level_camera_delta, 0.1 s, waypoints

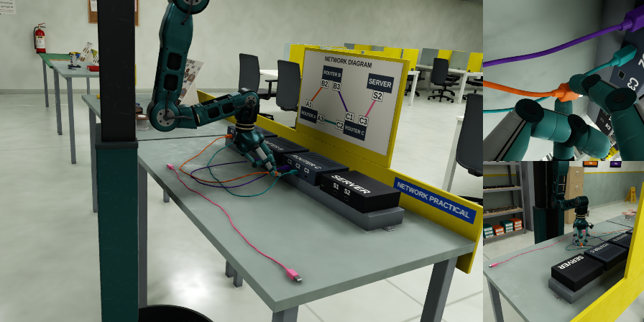R 121 436 1278, 61 78 -14, 76 -63 -17, 24, tips 0 29 106, 13 8 156, -14 8 157. Base. Camera 1369, 2 30 95, 100 -7 0

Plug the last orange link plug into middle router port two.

R484493550500481500486t500500500i493496497m507495497 B500500500
